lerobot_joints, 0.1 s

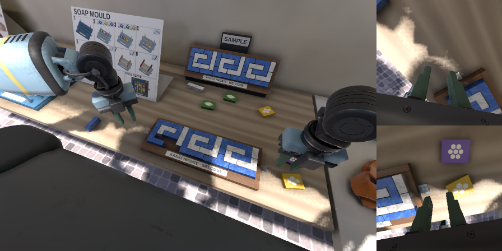R joints 117 43 -97 119 89 -85 -104, 422 -166 934, 0 0 -100, 1 -100 0, 25. L joints 120 72 -102 122 -91 82 93, 407 340 926, 1 -3 -100, 69 -73 3, 30. Torso joints 429. Base. Head 21 53. Camera 171 26 1330, 56 21 -80, 36 -93 0
{"right_j1.pos": 116.9, "right_j2.pos": 42.8, "right_j3.pos": -96.8, "right_j4.pos": 119.5, "right_j5.pos": 88.9, "right_j6.pos": -84.8, "right_j7.pos": -104.1, "right_grip.pos": 23, "left_j1.pos": 120.2, "left_j2.pos": 72.4, "left_j3.pos": -102.1, "left_j4.pos": 122.3, "left_j5.pos": -91.2, "left_j6.pos": 81.9, "left_j7.pos": 93.2, "left_grip.pos": 27, "t1.pos": 428.6, "forward.pos": 0.0, "left.pos": 0.0, "turn_left.pos": 0.0, "pan.pos": 20.9, "tilt.pos": 53.0}

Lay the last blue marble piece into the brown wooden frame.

{"right_j1.pos": 116.8, "right_j2.pos": 42.8, "right_j3.pos": -96.9, "right_j4.pos": 119.5, "right_j5.pos": 88.9, "right_j6.pos": -84.8, "right_j7.pos": -104.1, "right_grip.pos": 23, "left_j1.pos": 119.5, "left_j2.pos": 80.4, "left_j3.pos": -101.4, "left_j4.pos": 121.1, "left_j5.pos": -92.4, "left_j6.pos": 83.3, "left_j7.pos": 64.8, "left_grip.pos": 27, "t1.pos": 428.5, "forward.pos": 0.2, "left.pos": 0.2, "turn_left.pos": 0.0, "pan.pos": 20.9, "tilt.pos": 53.0}
